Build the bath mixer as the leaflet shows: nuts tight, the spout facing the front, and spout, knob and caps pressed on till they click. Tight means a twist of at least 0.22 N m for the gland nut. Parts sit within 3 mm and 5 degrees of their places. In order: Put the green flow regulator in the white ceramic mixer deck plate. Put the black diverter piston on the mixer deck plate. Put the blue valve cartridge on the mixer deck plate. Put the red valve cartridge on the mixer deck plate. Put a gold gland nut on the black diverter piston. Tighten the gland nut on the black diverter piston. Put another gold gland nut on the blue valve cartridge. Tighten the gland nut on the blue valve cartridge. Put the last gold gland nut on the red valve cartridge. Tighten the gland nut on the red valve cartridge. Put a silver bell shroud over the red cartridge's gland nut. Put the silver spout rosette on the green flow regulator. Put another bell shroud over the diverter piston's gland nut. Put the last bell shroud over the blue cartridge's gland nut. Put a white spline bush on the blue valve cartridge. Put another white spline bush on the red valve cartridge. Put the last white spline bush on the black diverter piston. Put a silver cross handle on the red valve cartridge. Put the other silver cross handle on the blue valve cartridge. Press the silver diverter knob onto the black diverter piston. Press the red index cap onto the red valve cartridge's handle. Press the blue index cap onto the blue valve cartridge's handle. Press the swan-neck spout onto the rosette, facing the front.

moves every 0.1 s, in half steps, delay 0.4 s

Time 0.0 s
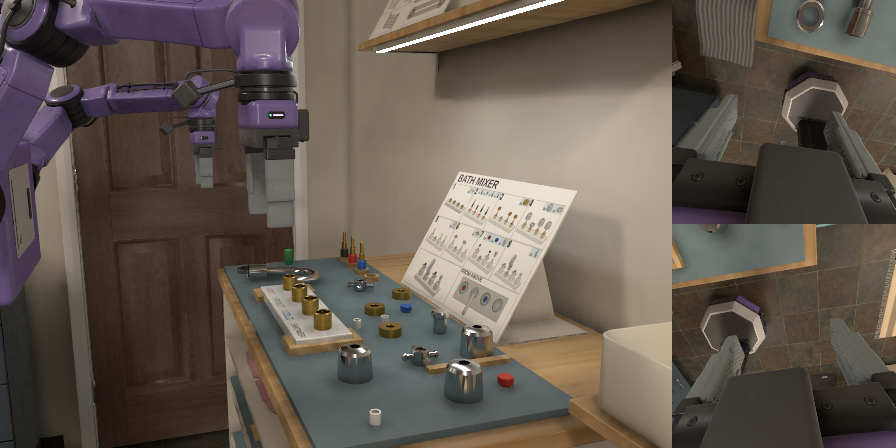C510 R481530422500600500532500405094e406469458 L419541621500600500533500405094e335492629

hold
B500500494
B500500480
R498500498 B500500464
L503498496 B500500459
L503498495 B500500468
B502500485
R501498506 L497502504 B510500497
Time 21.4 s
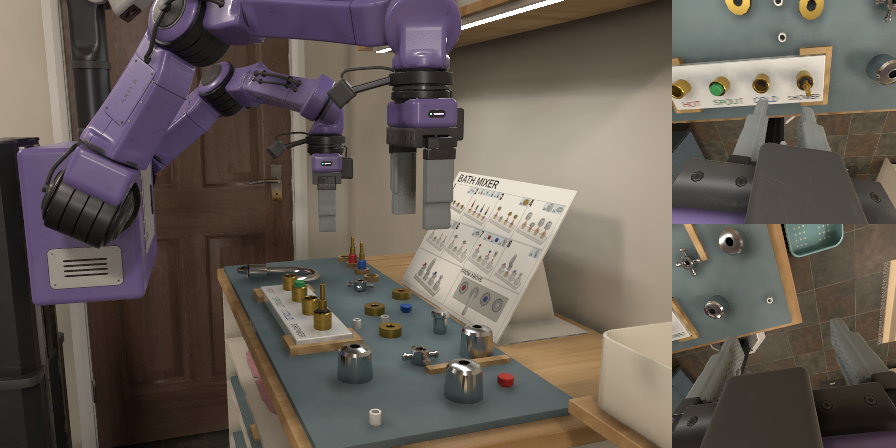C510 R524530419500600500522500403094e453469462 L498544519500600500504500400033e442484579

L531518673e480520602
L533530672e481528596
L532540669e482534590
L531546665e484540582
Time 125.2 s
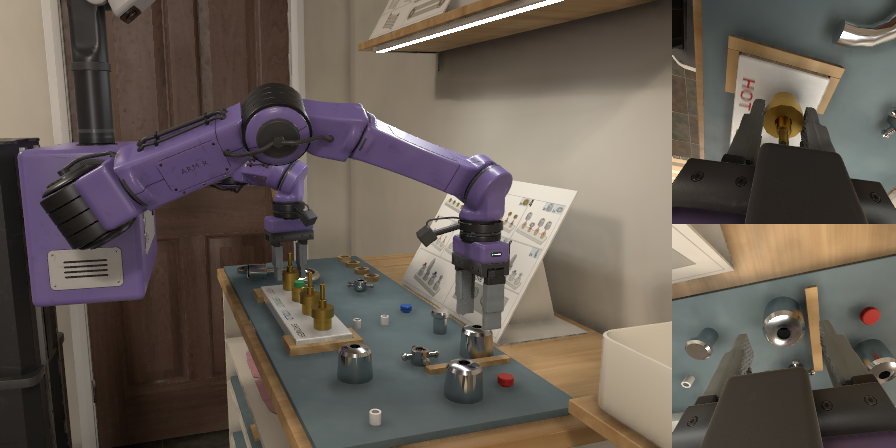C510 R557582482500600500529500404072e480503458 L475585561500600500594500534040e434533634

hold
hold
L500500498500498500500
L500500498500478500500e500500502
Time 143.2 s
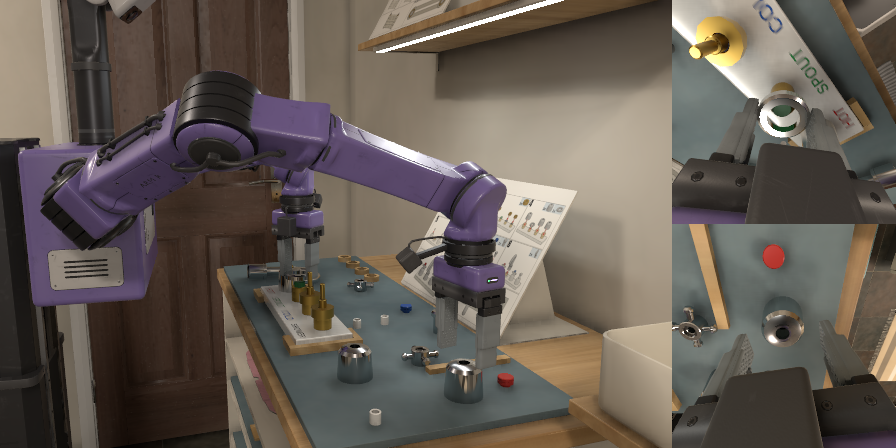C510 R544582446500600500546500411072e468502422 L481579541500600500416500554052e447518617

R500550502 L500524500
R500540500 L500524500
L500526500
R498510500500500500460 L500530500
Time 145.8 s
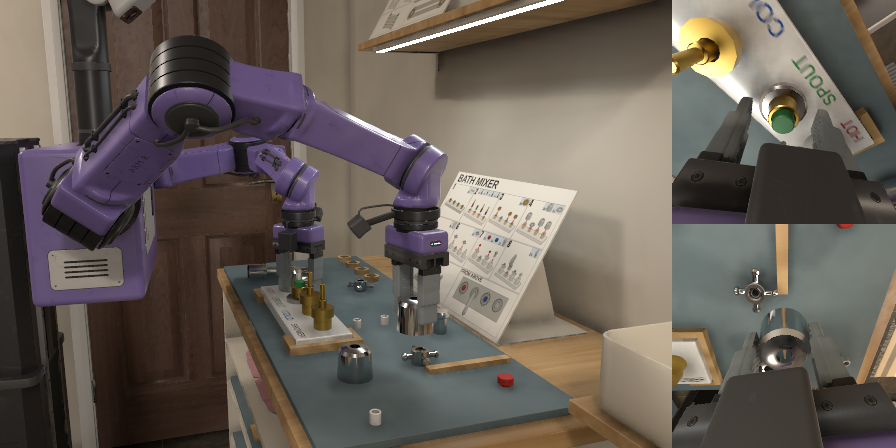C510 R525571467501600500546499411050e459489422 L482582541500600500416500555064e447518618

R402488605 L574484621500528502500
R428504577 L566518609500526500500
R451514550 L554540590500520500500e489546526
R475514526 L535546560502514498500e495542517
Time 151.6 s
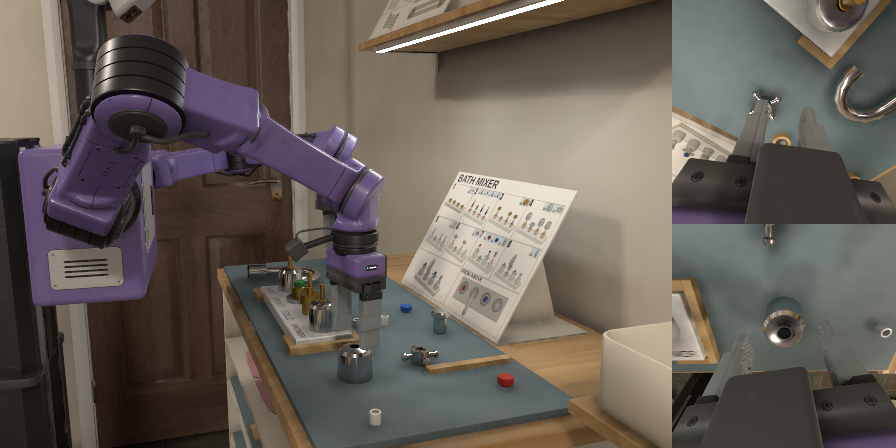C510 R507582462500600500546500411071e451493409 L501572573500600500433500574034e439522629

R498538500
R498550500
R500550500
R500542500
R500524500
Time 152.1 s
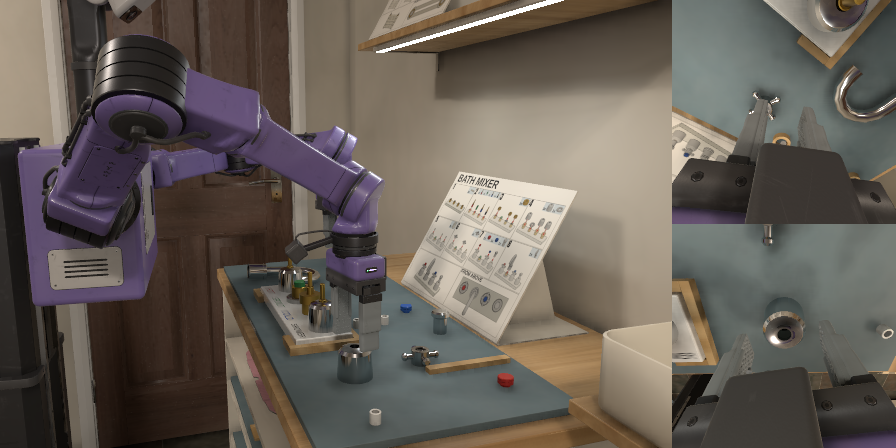C510 R507585462500600500546500411071e452494410 L501572572500600500433500574034e439522629

hold
hold
hold
R500500500500500500460
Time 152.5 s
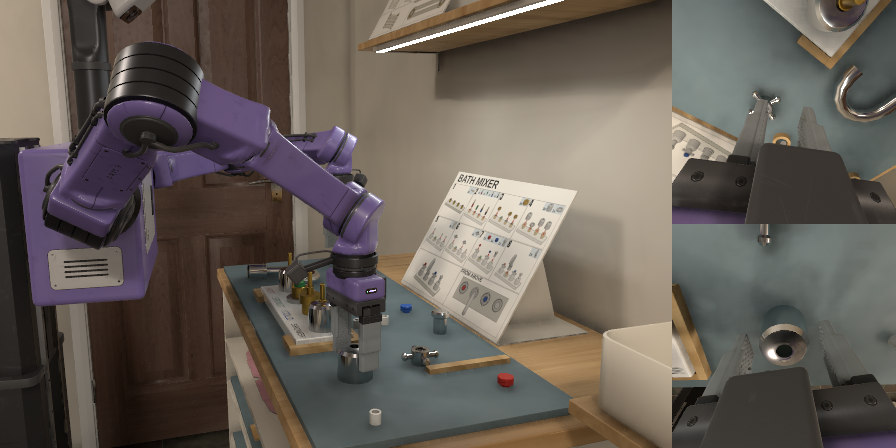C510 R507592462500600500546500411071e454496411 L501572572500600500433500574034e439522629

R500500500500500500460
R500500500500500500460
R500500500500500500490
R500500500500500500490
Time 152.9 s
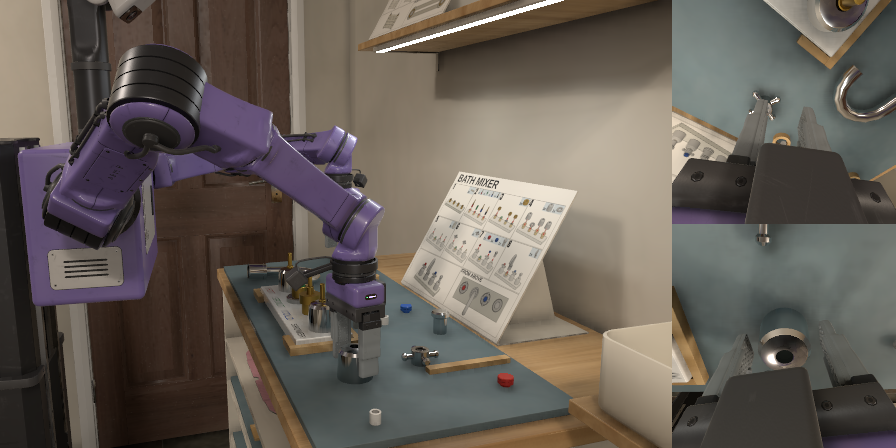C510 R507592462500600500546500411060e454496411 L501572573500600500433500574034e439522629

R500500500500500500490
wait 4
R500486500e495500497
R500470502e489496496
R498438510e480482498
R493410523498496500500e475468503
R484388550498490500500e478454518
R474380579498482500500
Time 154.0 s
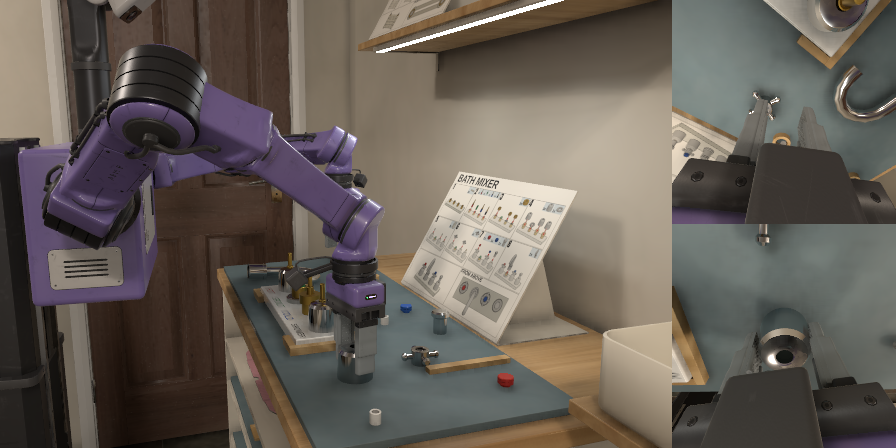C510 R507591462500600500546500411051e454496410 L501572573500600500433500574034e439522629

R465390607500476502500
R458406628500472502500
R451430643500470502500e519446581
R449448653502468500500e527456591
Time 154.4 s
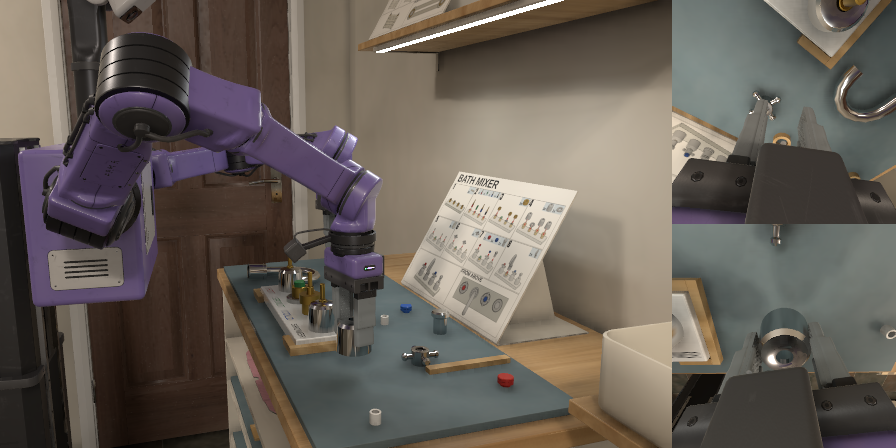C510 R506577466501600500548499412051e450490412 L501571572500600500433500574034e439522629

R446468659502466500500e534466598
R447484657502466500500e536472607
R451504645502468502500e538484605
R457520626502472500500e536494595
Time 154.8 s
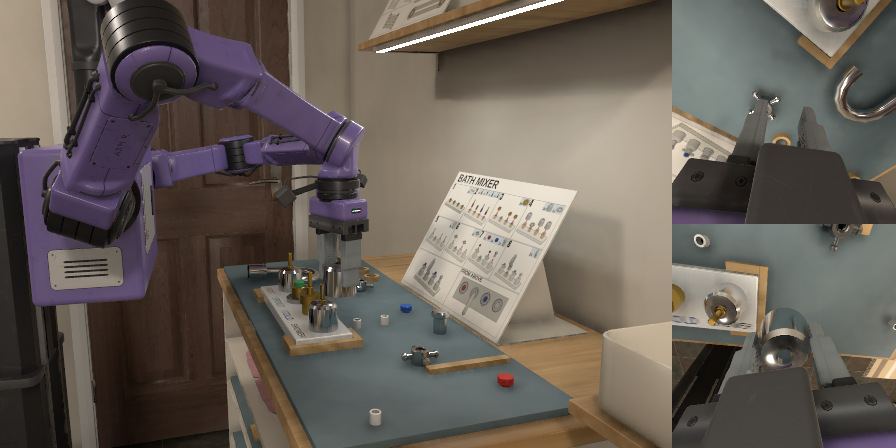C510 R499563486501600499561499421051e452480425 L501572573500600500433500574034e439522628

R470530592502480500500
R481532557502488500500
R491524527
hold
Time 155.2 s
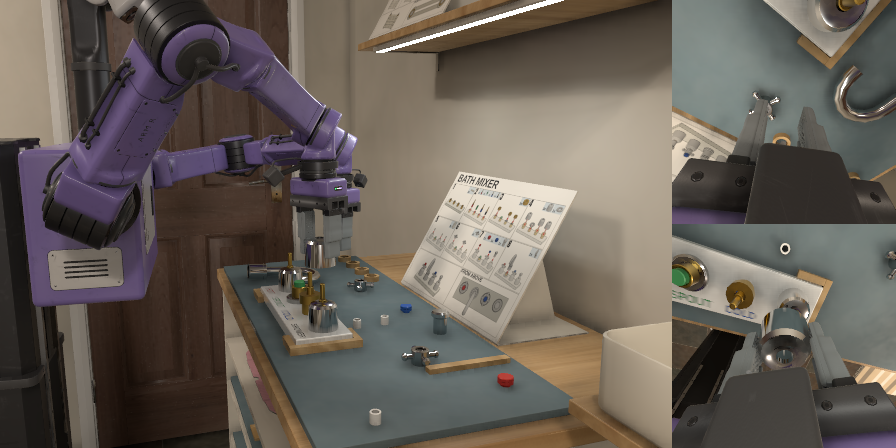C510 R491560511501600499574499433051e458476442 L501572573500600500433500574034e439522628

R497504504
hold
hold
hold
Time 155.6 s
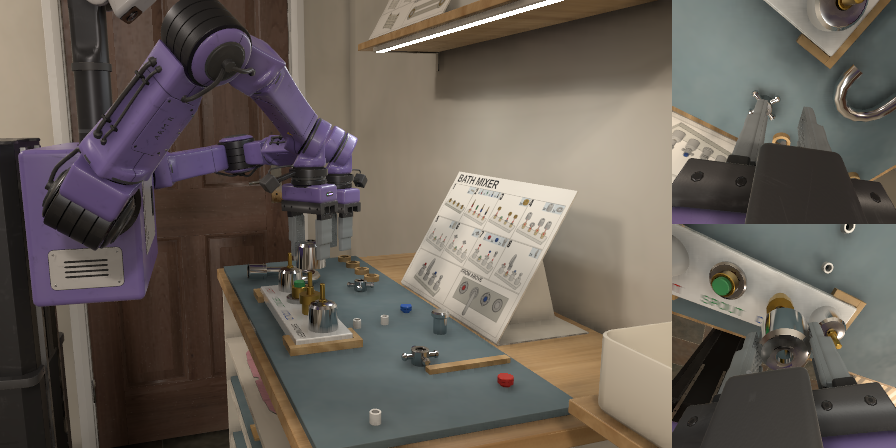C510 R488565520500600499579499438051e461477448 L501572573500600500433500574034e439522629

R498504500
R498512500
R498526500
R498538500
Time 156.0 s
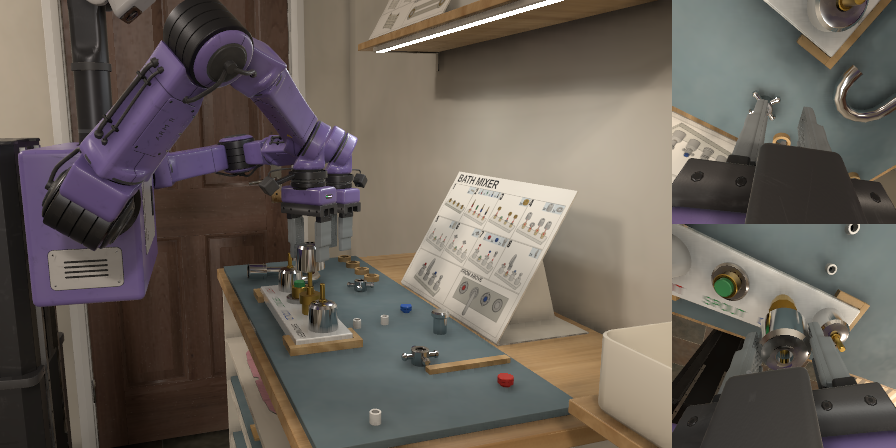C510 R488565520500600500579500438051e461477448 L501572573500600500433500574034e439522629

R500548500
R500552500
R500546500
R500538500
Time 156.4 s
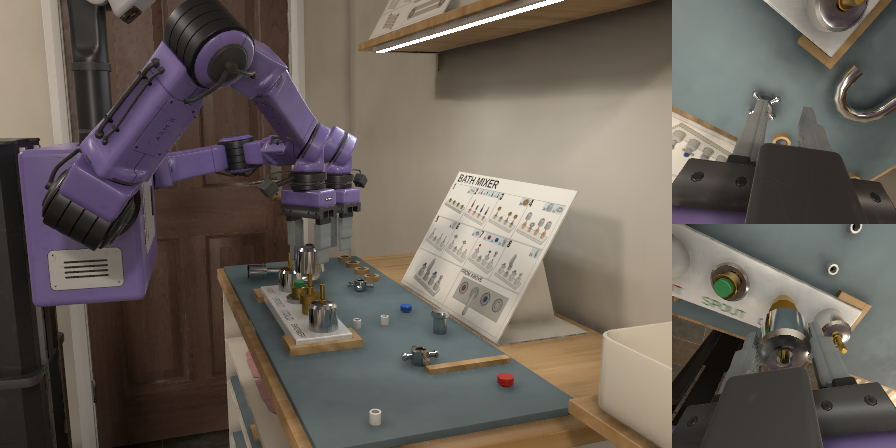C510 R488568520500600500579500438051e462477449 L501572573500600500433500574034e439522629

R498532500e515514505
R500530500
R500534500
R500538500
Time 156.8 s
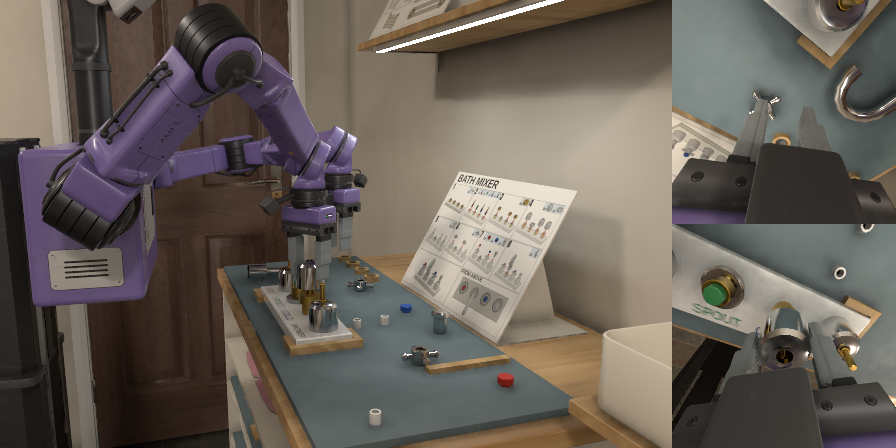C510 R488575520500600500579500438051e464479452 L501572573500600500433500574034e439522629

R500536500
R498530500
R498522500
R498518500
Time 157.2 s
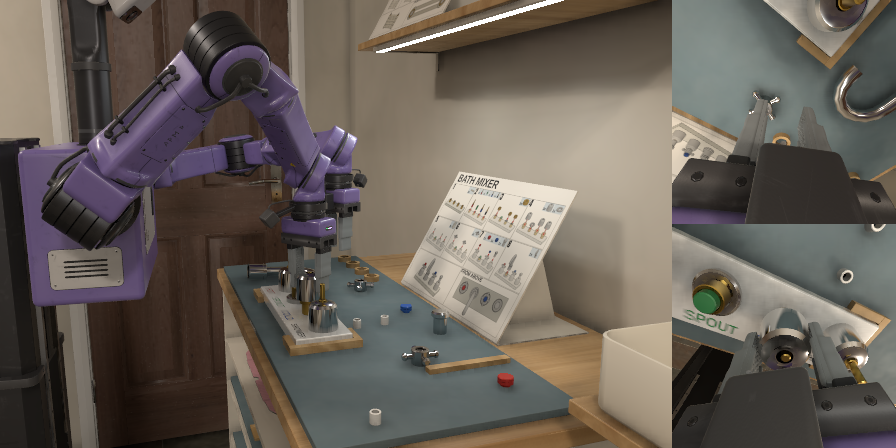C510 R488581520500600500579500438051e466482453 L501572572500600500433500574034e439522629

R500512500
hold
hold
R500502500500500500512
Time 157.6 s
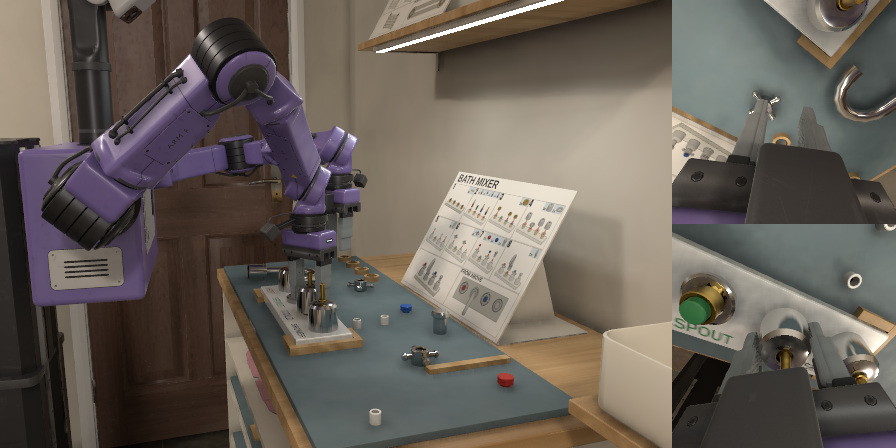C510 R488586520500600500579500438051e468483455 L501572573500600500433500574034e439522629

hold
hold
hold
R500496500
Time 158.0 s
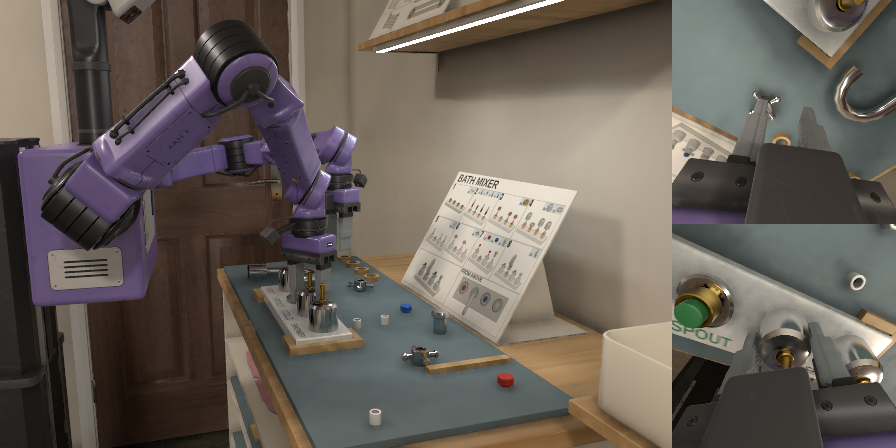C510 R488587520500600500579500438051e468483455 L501572572500600500433500574034e439522629

R500486500
R500472500
R500444500
R502416500e473476470
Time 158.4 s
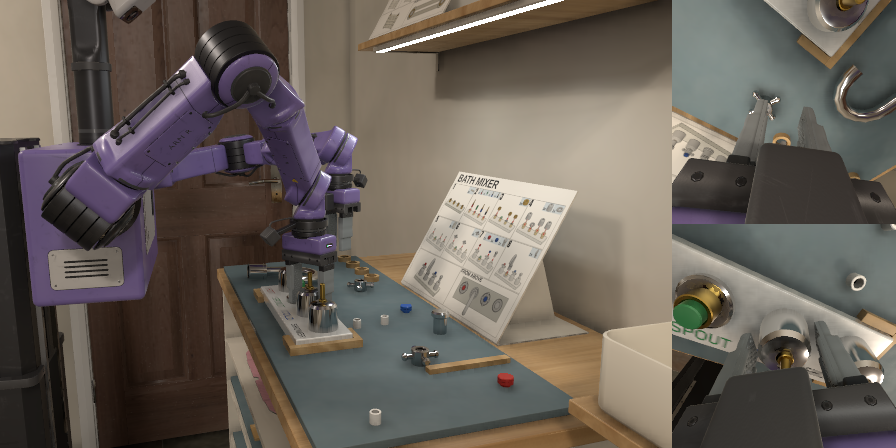C510 R488587520500600500579500438063e468483455 L501572573500600500433500574034e439522629

R516390499e470474466
R533382498500500500472e474480468
R562404498e489494484
R586440497e510510500
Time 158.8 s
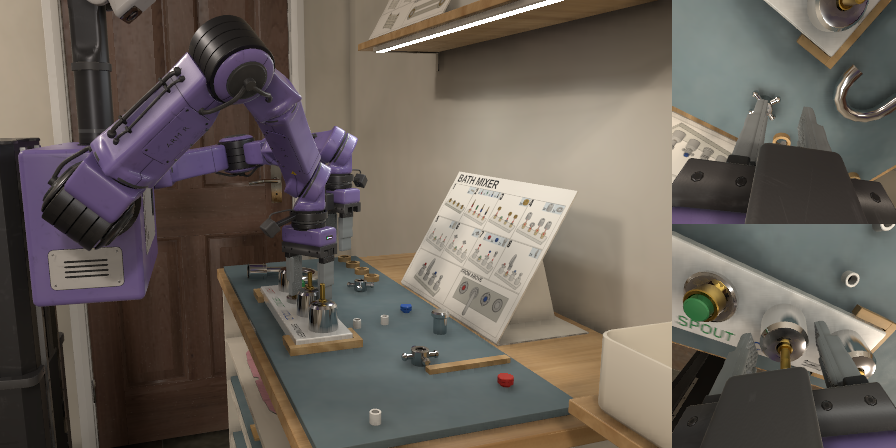C510 R488578521500600500579500438063e465481453 L501572573500600500433500574034e439522629

R611494497e535534517
R625540496e553552529
R623582496500498500500e562568535
R611606495e562576535
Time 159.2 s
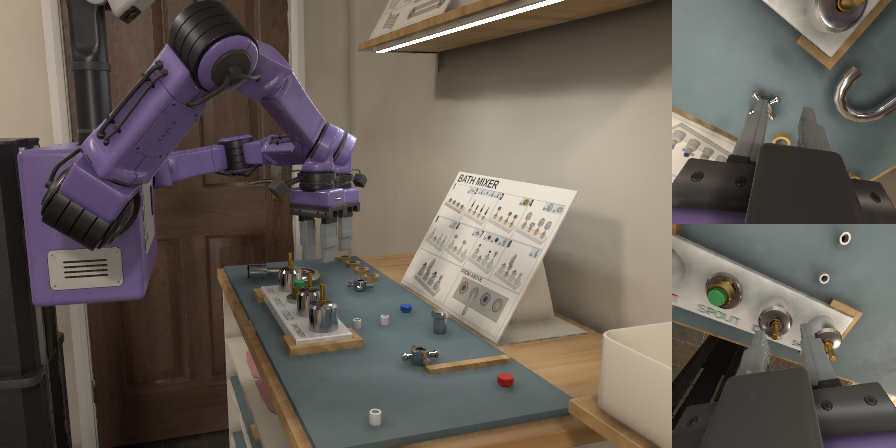C510 R495563520500600500579500438035e463479449 L501571572500600500433500574034e439522629

R584616496e555574531
R560612496e544566527
R535590497e529550518
R516564499
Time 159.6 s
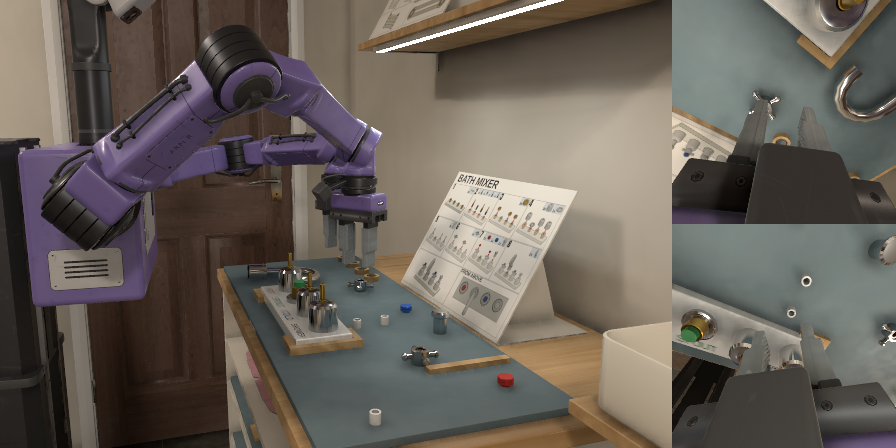C510 R515572520499600500579501439035e472488454 L501572573500600500433500574034e439522629

R506536499
hold
hold
hold
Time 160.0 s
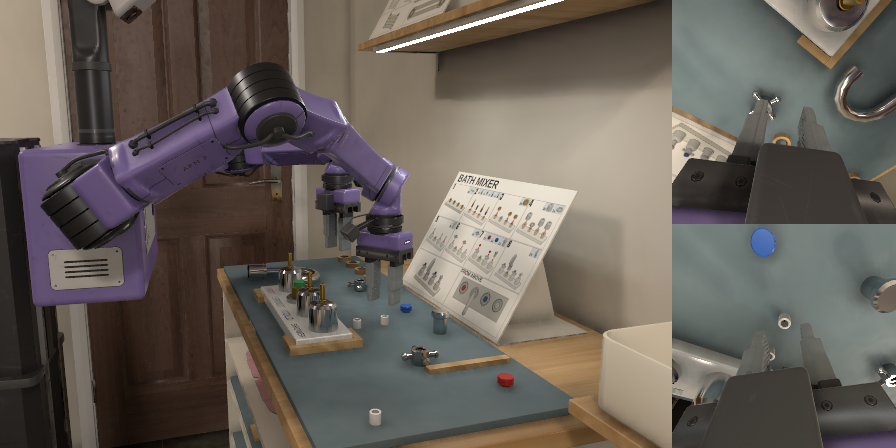C510 R523588519499600500579501439035e478498458 L501572573500600500433500574034e439522629

hold
R500504502
R498510502
R498522502
R498528502500502500500
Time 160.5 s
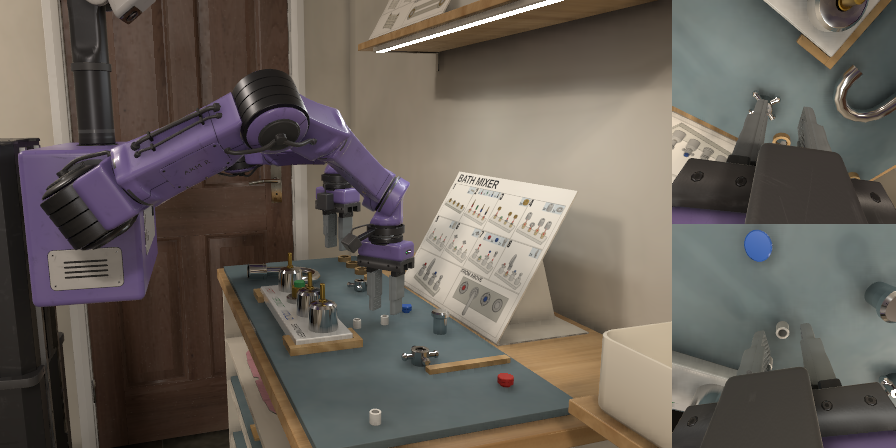C510 R523590519500600500579500439035e478499458 L501572573500600500433500574034e439522629

R498530502
R500522502
R500514500
hold
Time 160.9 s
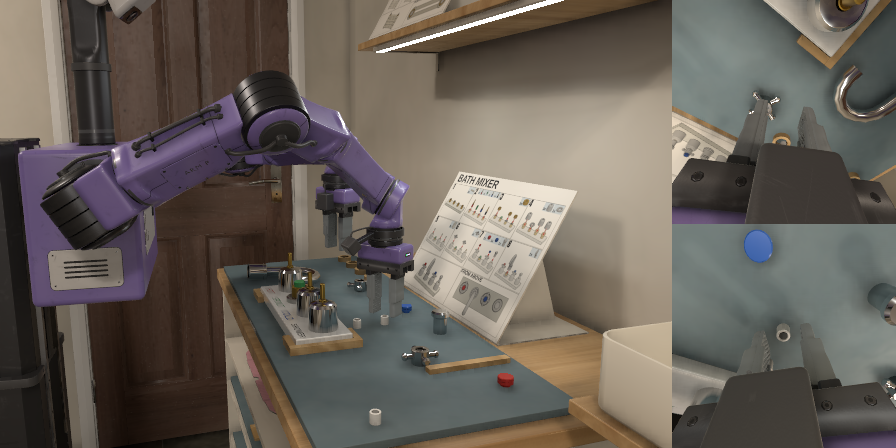C510 R523593519500600500579500439035e479500459 L501572573500600500433500574034e439522629

hold
hold
R498500500500500500465
hold
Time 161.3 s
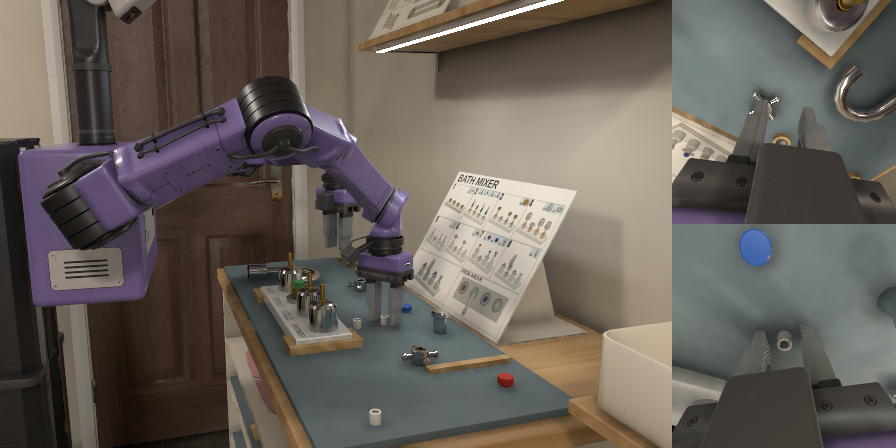C510 R523596520500600500579500438035e480501459 L501572573500600500433500574034e439522629

hold
hold
hold
hold
R500488500
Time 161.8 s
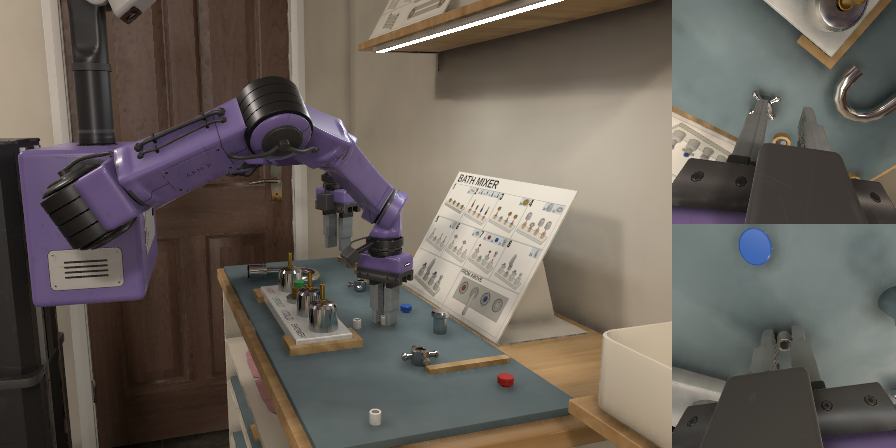C510 R522596520500600500579500438014e479501459 L501572573500600500433500574034e439522629

R496474501
R481450502
R459430502e476454479
R428412502e463436468
R404404501e452426464
R385404502e442422464
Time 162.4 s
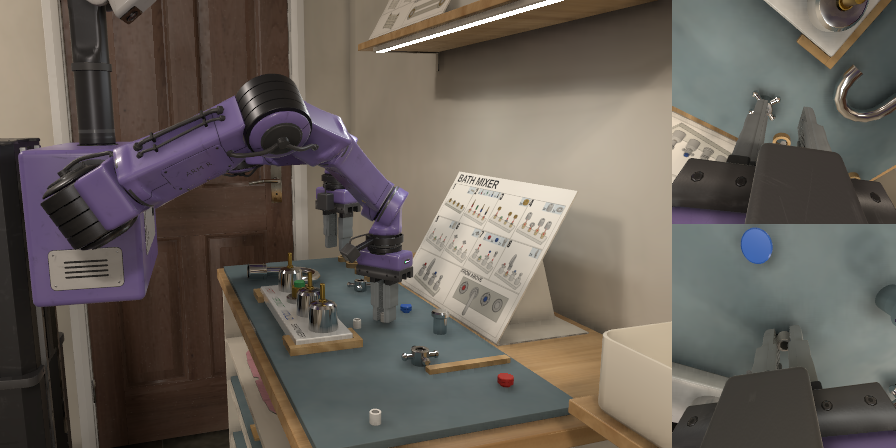C510 R522593520500600500579500438014e478499459 L501572573500600500433500574034e439522629

R377412502e437428467
R381428503e442440472
R394448501e451452478
R420472501e466468487
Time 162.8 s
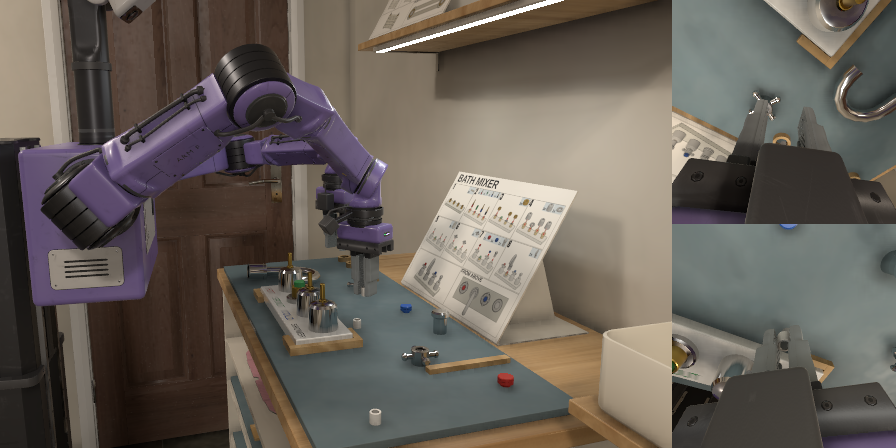C510 R506576520501600501579500438014e471487453 L501572572500600500433500574034e439522629

R447492500e481482494
R471502500e492494498
hold
hold
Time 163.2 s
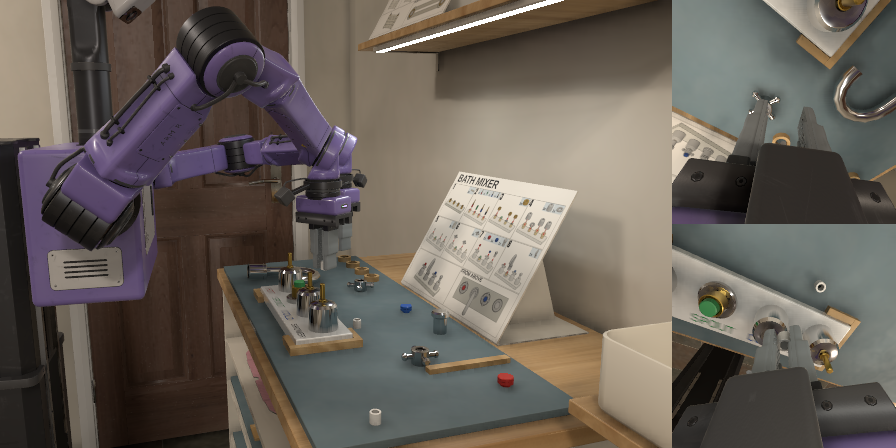C510 R490568520501600500579500438014e463479449 L501571573500600500433500574034e439522629

hold
hold
hold
R500506500
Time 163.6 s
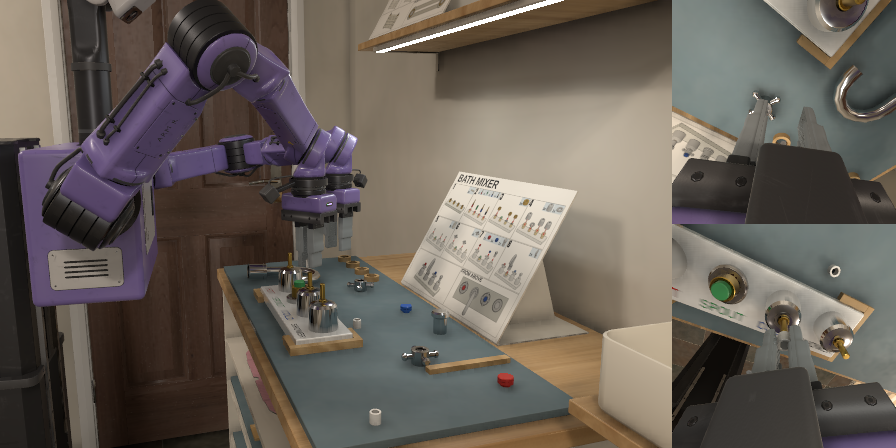C510 R488568520500600500579500438014e462478449 L501572573500600500433500574034e439522629

R500510500
R500516500
R500518498
R500524498
R500528500
R500532500
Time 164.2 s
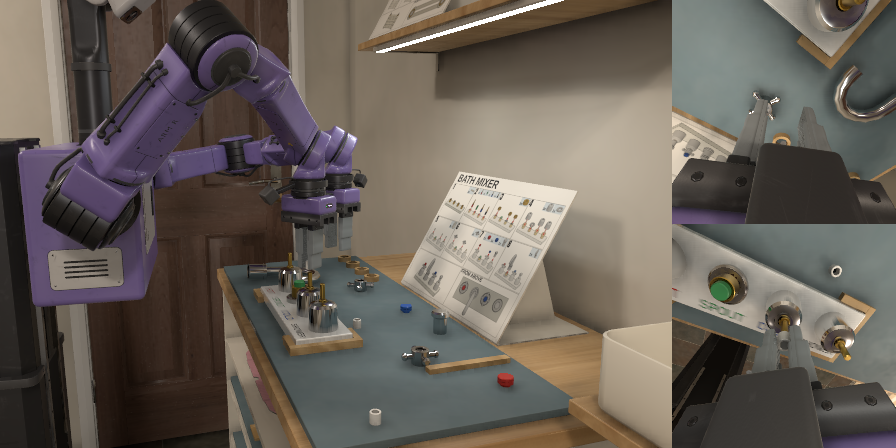C510 R488570521500600500579500438014e462478449 L501572573500600500433500574034e439522629

R500530500
R500526500
R500520500
hold
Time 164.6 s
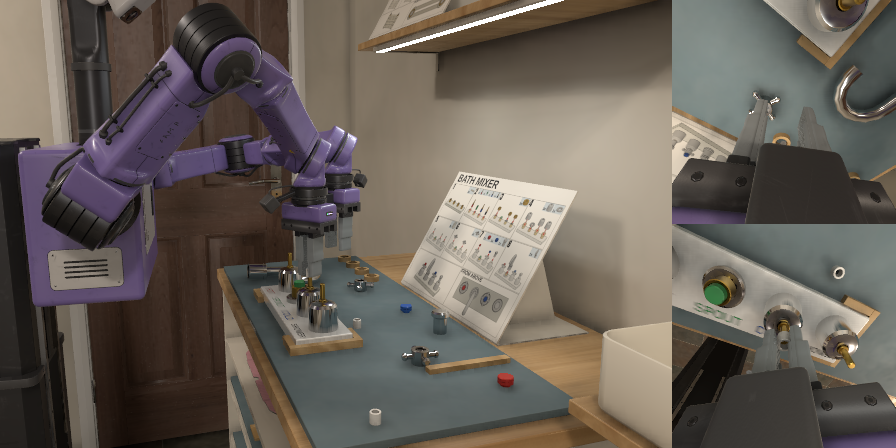C510 R488574520500600500579500438014e463479450 L501572573500600500433500574034e439522629

hold
hold
R500502500500500500512
hold
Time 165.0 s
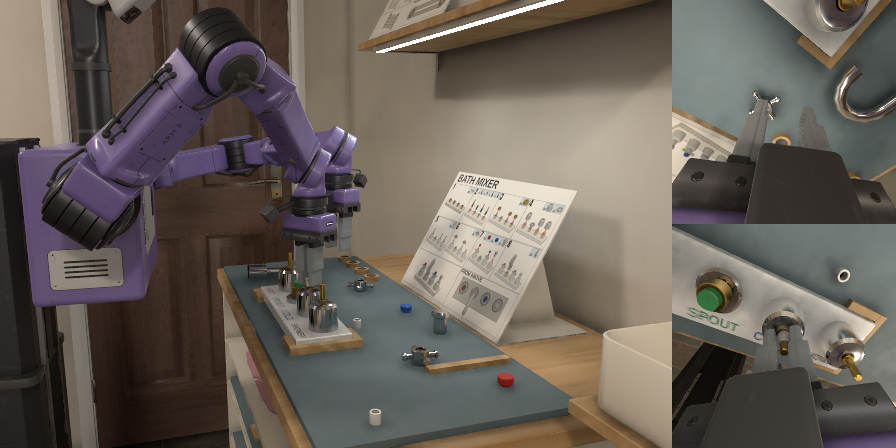C510 R488577520500600500579500438014e465480452 L501571572500600500433500574034e439522629

hold
hold
R498500500
hold
R500498500
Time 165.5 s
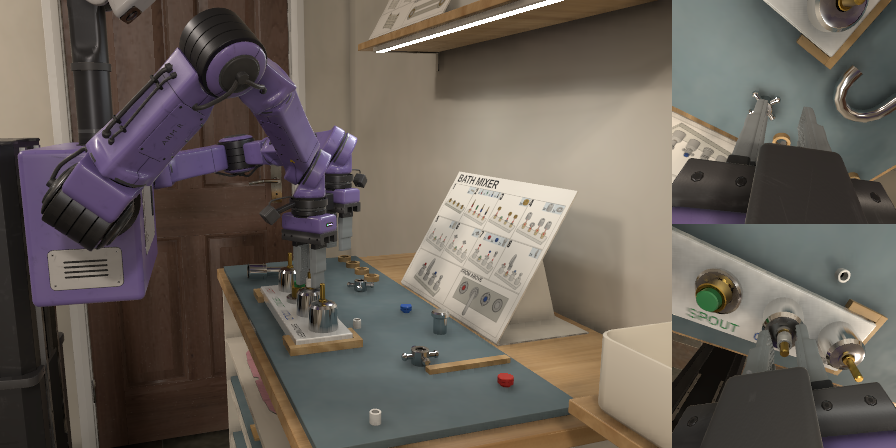C510 R488578520500600500579500438026e465480452 L501572573500600500433500574034e439522629

R500486500
R500470498 L500500498
R502438492e481486474 L500502488
R504410480e470480457 L503504474
R512394451e461482431 L507508446
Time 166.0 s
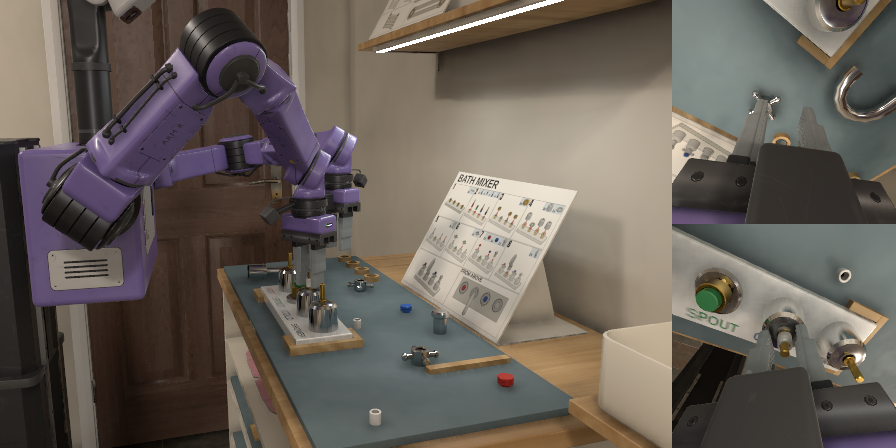C510 R488578520500600500579500438026e464480452 L501572573500600500433500574034e439522629

R523396417500500500509e453488409 L512514417
R532422380e453506389 L517520385
R537452354e455524377 L521526363
R540486339e459542376 L521530351
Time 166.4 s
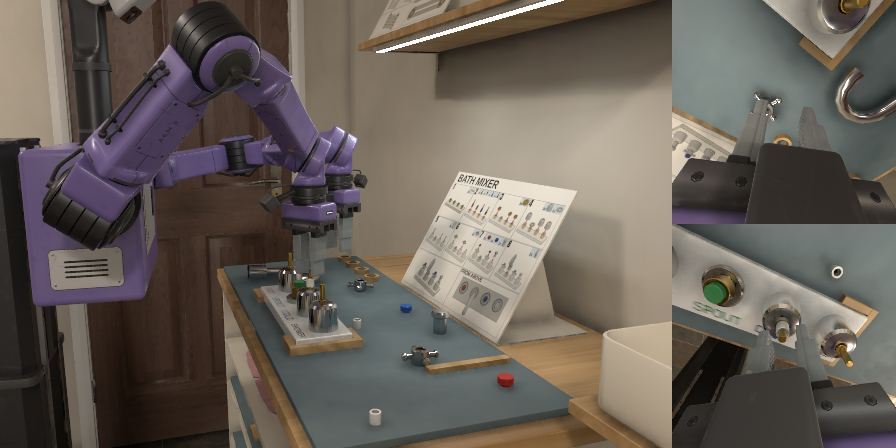C510 R488565518500600500579500438026e460477446 L502572569500600500433500574034e441522627

R543510335e460556380 L522534347
R542530337e466576383 L522540347
R542542341498498502500e475610379 L521546351
R539552343e480638384 L519550365
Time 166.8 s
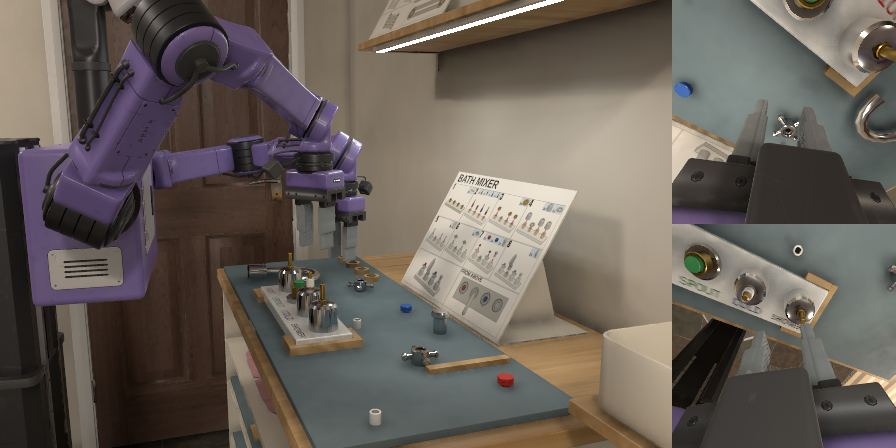C510 R494555497501600501579500438035e453479426 L505576550499600500433499574034e450523613

R539562343e476652395 L516552387
R539570345e466650414 L511546423
R538576349e460642433 L507538454
R537584354 L502524482
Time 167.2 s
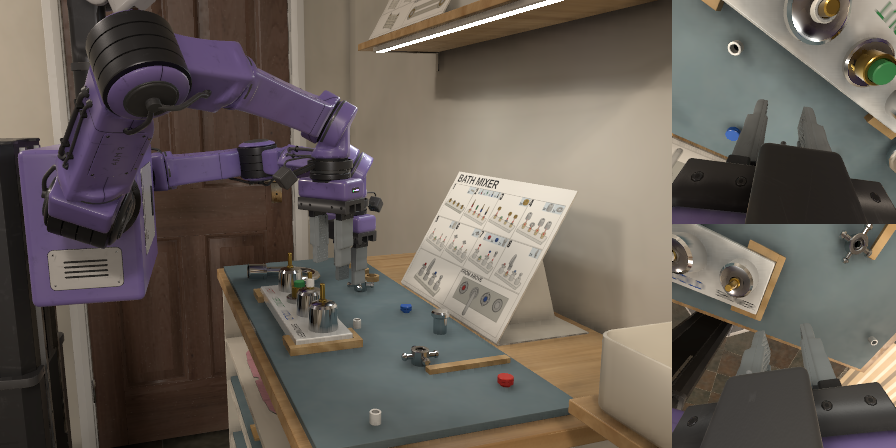C510 R501560472500600501579501439035e448495406 L508583526499600501433499574034e457526592

R535590362
R531594376
R525590395
R516576428 L500500500
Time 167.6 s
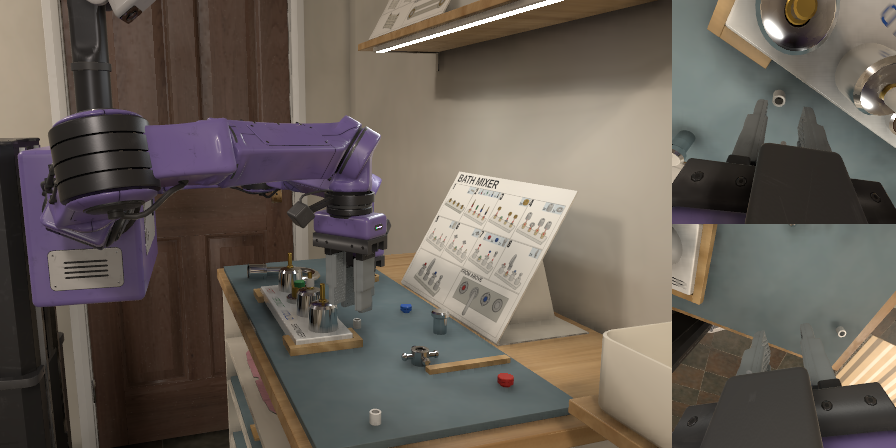C510 R507571447500600502579501439035e442519394 L510589516499600500433499574034e459530582

R510558457
R504536480
hold
hold
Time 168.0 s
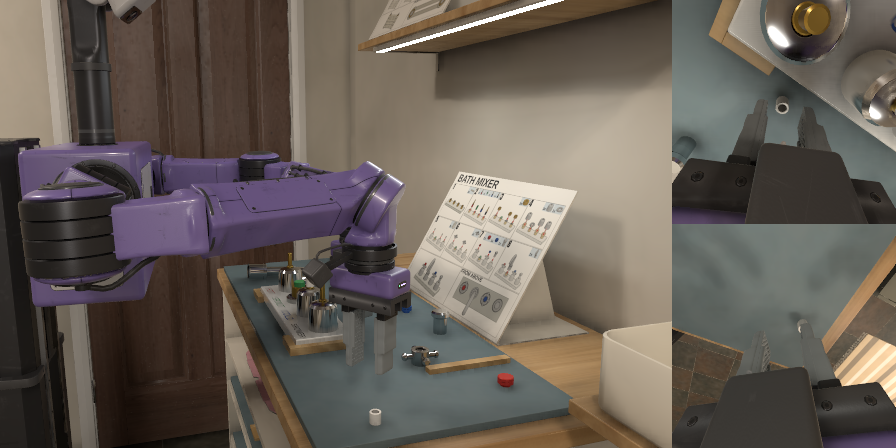C510 R512584431500600501579501439035e437530391 L510590515500600500433500574034e459531582

hold
hold
L500506500
L500512498
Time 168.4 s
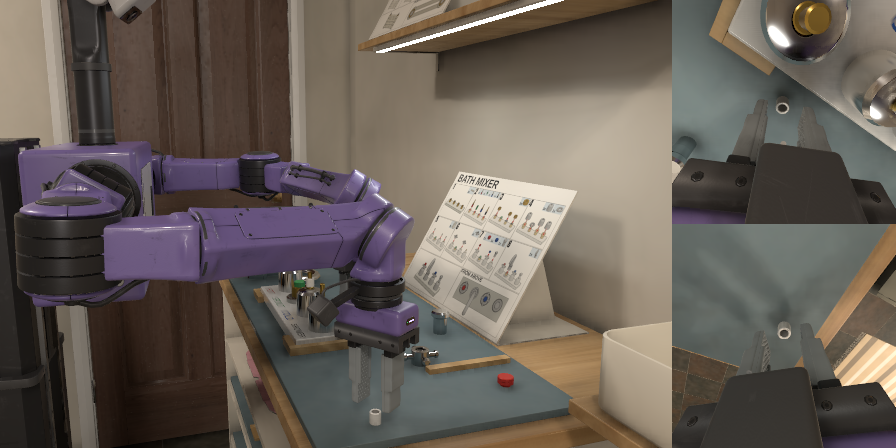C510 R513590427500600501579501439035e437531391 L510590515500600500433500574034e459531582

L500522498
L501528496
L500528498
L500522500
L500514500
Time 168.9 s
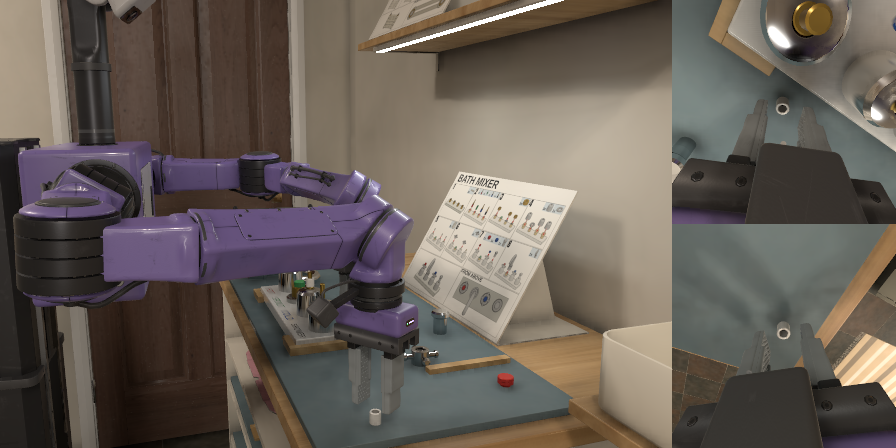C510 R513590427500600500579500439035e437531391 L510591515500600500433500574034e459531581

hold
hold
hold
L500500502500500498465
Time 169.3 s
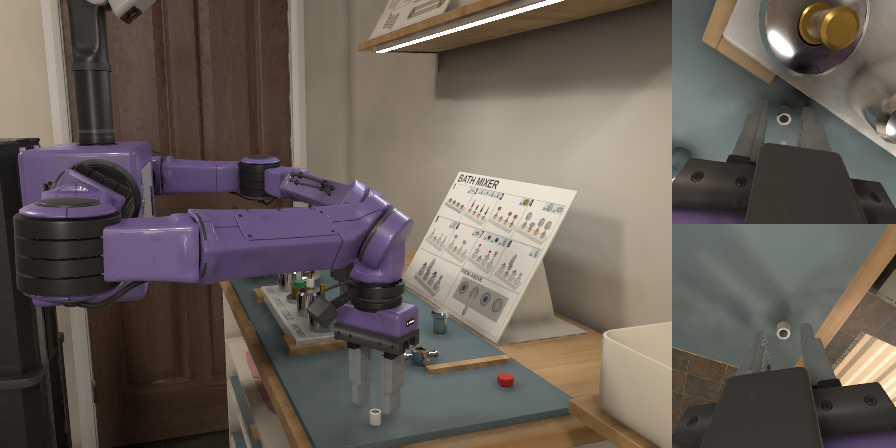C510 R513590427500600500579500439035e437531391 L510595515499600500433500574034e459533581

hold
hold
hold
hold
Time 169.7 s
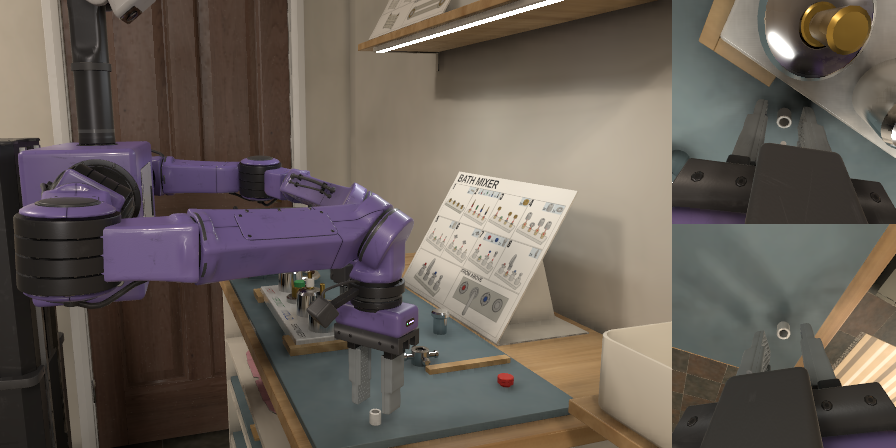C510 R513590427500600500579500439035e437531391 L510596515500600500433500574033e459533581

hold
L498488500
L498472502
L492444509e498474518
L486420520e498464530
L469402543
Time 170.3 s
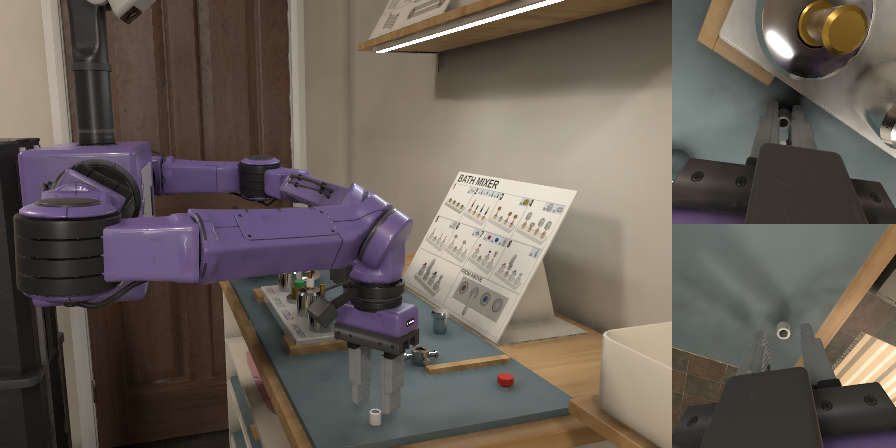C510 R513590427500600500579500439035e437531391 L510596515500600500433500574014e459533581

L452394566
L435402589500500502500
L422412605e461444623
L414430616e448454630
